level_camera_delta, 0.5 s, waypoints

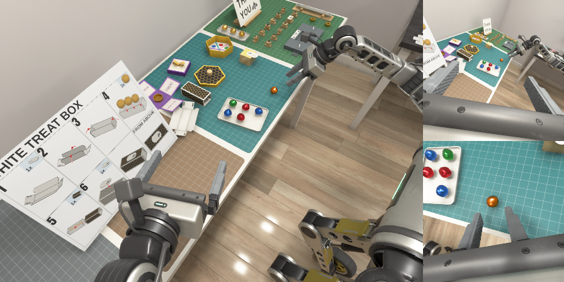R 271 646 709, -58 81 9, 15 0 99, 38. L -47 395 223, 26 25 93, 96 -10 -24, 110. Base. Camera 721, -1 83 56, 100 2 0

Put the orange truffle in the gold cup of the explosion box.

R456552504500500500500 L500500500
